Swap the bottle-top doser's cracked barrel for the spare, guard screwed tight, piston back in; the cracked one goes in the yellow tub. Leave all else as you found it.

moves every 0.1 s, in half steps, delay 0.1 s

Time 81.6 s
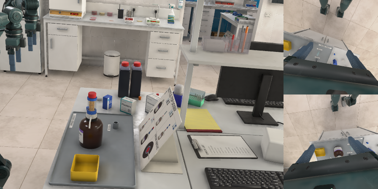C523 R373626583499600499485500599110e323590529 L368623653501600500485500599110e325582714

hold
B502498499
B508494497
B516487494
B524481491
B531475489
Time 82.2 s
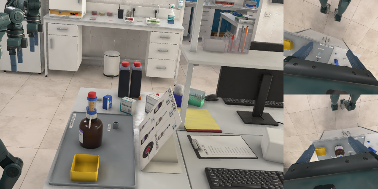C523 R377625579499600499486501599110e326590527 L373623650501600500486501599110e330582711

B536470487
B540467485
B542465484
B543464484
B542465484
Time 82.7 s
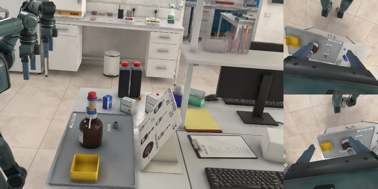C523 R397626560499600499491500600110e342590512 L397624631501600500491500600110e355582696

B540467485
B537470486
B531474488
B526479490
B518485493
